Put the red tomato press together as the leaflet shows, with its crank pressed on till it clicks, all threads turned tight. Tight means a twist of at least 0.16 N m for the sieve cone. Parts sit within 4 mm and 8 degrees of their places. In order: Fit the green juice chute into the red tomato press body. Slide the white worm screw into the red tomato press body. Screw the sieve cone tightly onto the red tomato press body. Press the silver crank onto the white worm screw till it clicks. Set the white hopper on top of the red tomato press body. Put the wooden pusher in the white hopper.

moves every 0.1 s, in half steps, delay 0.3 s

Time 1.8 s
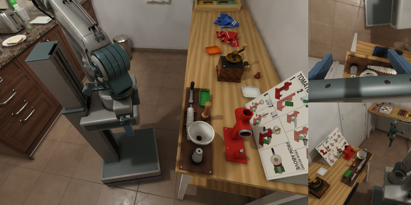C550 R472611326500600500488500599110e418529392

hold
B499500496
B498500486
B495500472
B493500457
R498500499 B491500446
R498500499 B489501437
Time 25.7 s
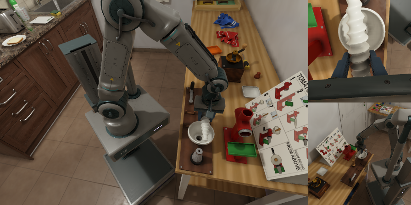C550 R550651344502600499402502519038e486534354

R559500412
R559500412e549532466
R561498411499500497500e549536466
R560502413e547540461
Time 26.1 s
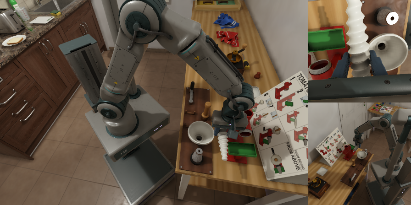C550 R565651322502600499402502519038e496540346

R554514419e545544458
R545528435501500498500e544546462
R529536482
R516534528
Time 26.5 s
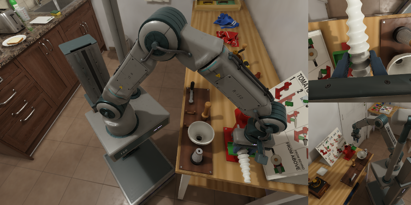C550 R576652305502600499402503519038e507549337

R509520549
R507508542
R503502524
hold
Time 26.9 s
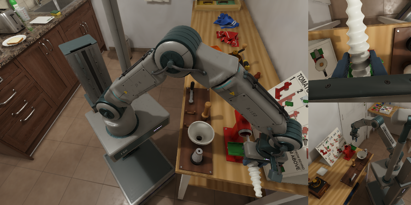C550 R582659304503600499402503519038e512554337

hold
hold
R497496508498500499500
R496494518
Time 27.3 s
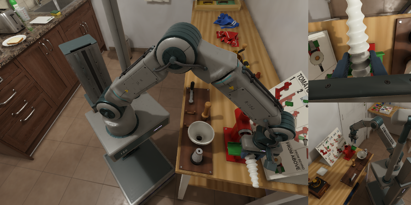C550 R583660308503600499402503519038e512553338

R498494525
R502496526
R506498534
R506498544
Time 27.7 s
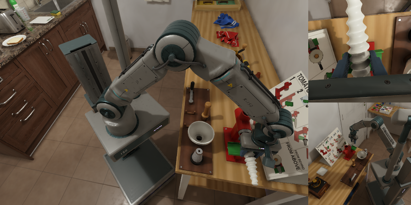C550 R582659311504600498402504519038e512552340

R509498549
R509498549500500500500
R507498542
R504498533
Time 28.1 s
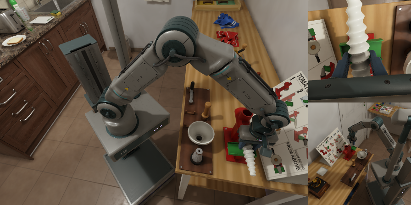C550 R584659321504600498402504519038e512552344

R503498518
hold
hold
hold
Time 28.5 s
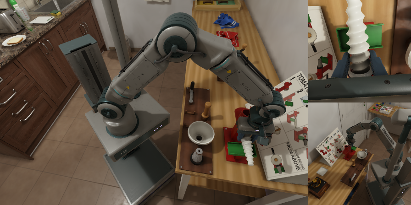C550 R585659327504600498402504519038e512551347

R498500499500500500512
hold
hold
hold
R499500491
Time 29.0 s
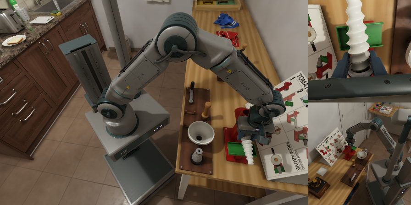C550 R585659327504600498402504519050e512551347

R497500478
R493502464
R490504454
R492504455
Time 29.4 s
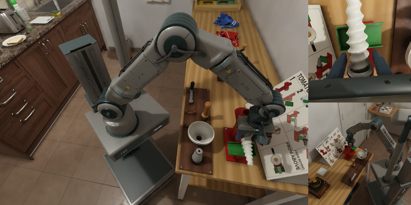C550 R585659325504600498402504519050e512551346

R493502464
R496500480
R499500491
hold
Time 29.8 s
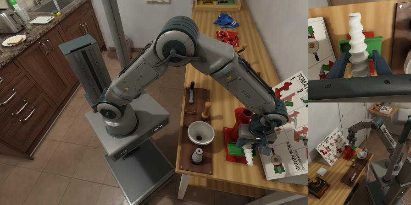C550 R583660316504600498402504519050e512552342

hold
R500500500500500500460
R498500499500500500460
R498500499500500500463
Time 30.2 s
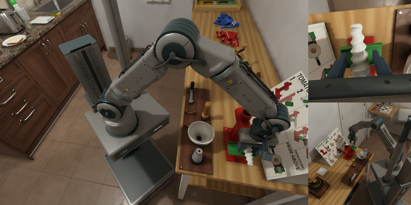C550 R583660315504600498402504519050e512552341

hold
hold
hold
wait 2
R502498513e502498513
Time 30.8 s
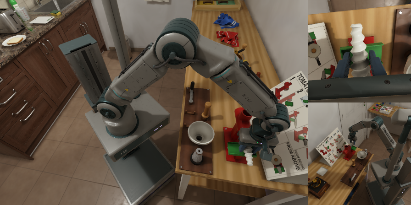C550 R583660315504600498402504519036e512552341

R504496525
R506496532
R505496529
R504496527
R503498528
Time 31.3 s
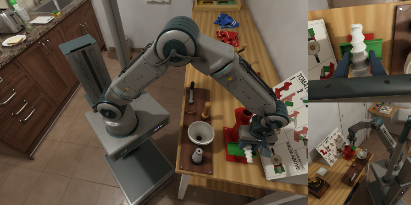C550 R584659319503600498402504519036e512552344

R506498527
R504498525
R502498513
hold
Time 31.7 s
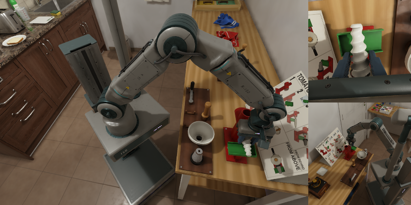C550 R585659325504600498402504519036e512551347

R500498500
hold
R500500500500500500514
hold
hold
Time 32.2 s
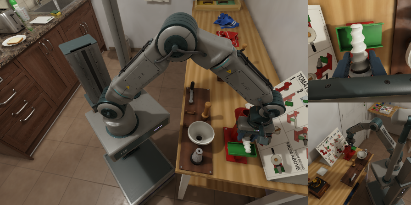C550 R585659327504600498402504519036e513551347

hold
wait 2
R498478493
R492460487500500500512
R470458484500494500500
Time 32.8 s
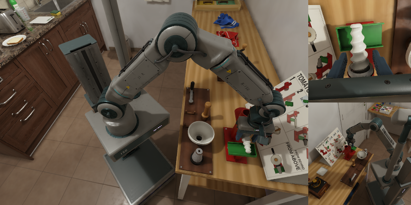C550 R585659327504600498402504519050e513551347

R445472482500486500500
R422490483499480502500
R407508488499476502500
R400516490499472502500
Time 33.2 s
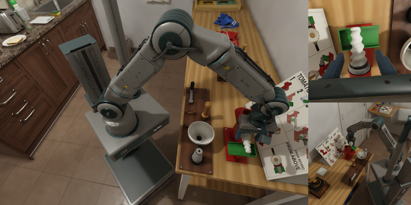C550 R579652324504600498401504514062e506546346

R401516488499472502500e448472498
R401516488501474503500e451474501
R403518489501474504500e453478497
R409524489499476504500
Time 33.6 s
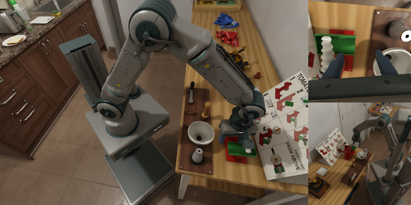C550 R561654321503600498400503497062e493539345

R423532489499480502500
R455536496
R484534499500496500500
R498522499
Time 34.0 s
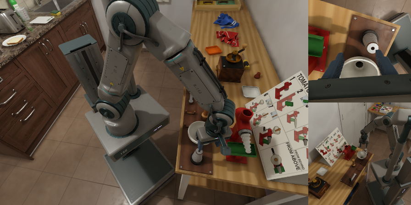C550 R539660319501600499403501477062e485535343

hold
hold
hold
R500520500
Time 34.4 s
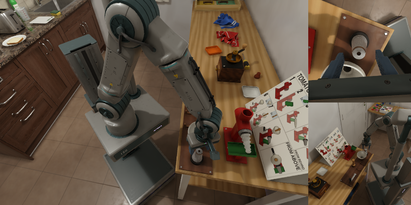C550 R537665319501600499403501475062e487536342

R500540500
R502556501501500503500
R501560503
R501558503502502501500
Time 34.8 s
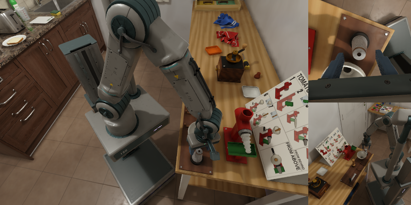C550 R537669319501600499403501475062e490538340

R499550502
R500538500
R500526500
R500514500
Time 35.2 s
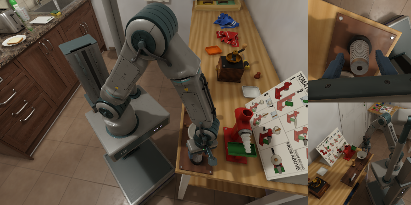C550 R537681319500600500403500476062e500544336

hold
hold
R500500500500500500460
R500500500500500500460
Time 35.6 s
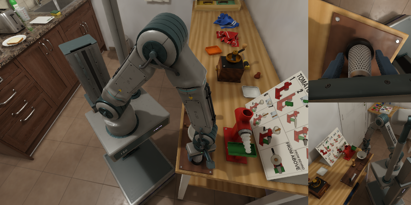C550 R537685319500600500403500476062e503547335

R500500500500500500460
R500500500500500500490
R500500500500500500490
R500500500500500500490
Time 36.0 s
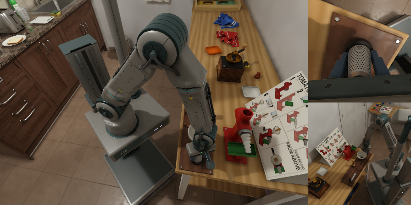C550 R537685319500600500403500476044e503547335

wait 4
R500476500
R498452499e467472523
R494436498
R494432500
R501430496509498499500
R512430496520498496500
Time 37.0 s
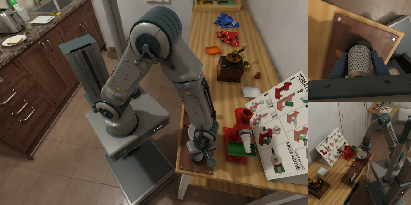C550 R537676319500600500403500476044e497542338

R523436493529498495500
R532442494536498493500
R535446495539498492500
R536450493539498492500
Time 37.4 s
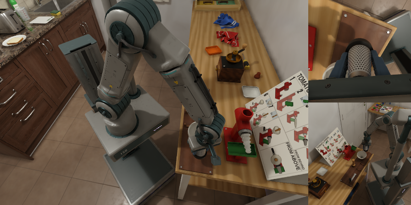C550 R540660318503599515403507475044e486537336

R537456491539498492500
R542462487537498491500
R547472484537498489500
R550480483539498490500
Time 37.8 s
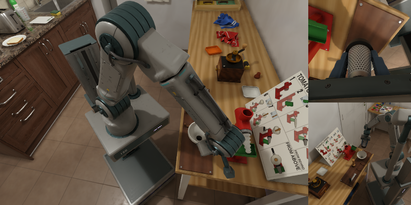C550 R547651317508592539404518477044e485539327

R553486480539498492500e538552437
R556490478537498491500
R557492479537498491500
R556492476537500491500
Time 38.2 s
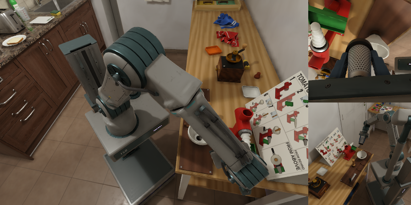C550 R557646313512576563406530482044e491548314

R556492476537500489500
R556492478537500489500
R552496477537500489500
R545502479537500491500
